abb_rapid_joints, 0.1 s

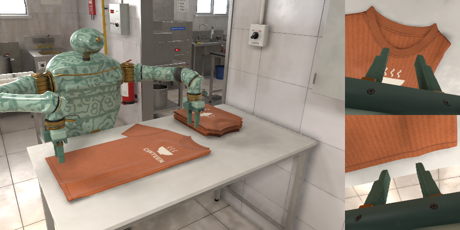R joints 111 55 -93 100 -123 112 -77, 534 -299 118, 1 -1 -100, 100 -8 1, 45. L joints 104 50 -83 84 129 -118 -20, 585 326 120, 2 0 -100, 100 -7 2, 45. Torso joints 215. Base. Camera 1527 -550 652, -73 58 -36, 62 79 2
T_ROB_R: MoveAbsJ [110.8,54.8,-93.1,100.0,-123.1,112.1,-76.7], vmax, fine, tool0;
T_ROB_R: g_MoveTo 44.8;
T_ROB_L: MoveAbsJ [103.6,50.1,-83.0,84.3,128.5,-118.2,-20.3], vmax, fine, tool0;
T_ROB_L: g_MoveTo 44.6;
Set_torso [215.0];
Set_base [0.0,0.0,0.0];

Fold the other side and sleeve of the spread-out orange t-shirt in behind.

T_ROB_R: MoveAbsJ [111.1,58.9,-92.4,108.4,-123.0,113.3,-72.9], vmax, fine, tool0;
T_ROB_L: MoveAbsJ [104.4,55.4,-83.8,93.3,130.8,-118.7,-16.2], vmax, fine, tool0;
T_ROB_L: g_MoveTo 48.1;
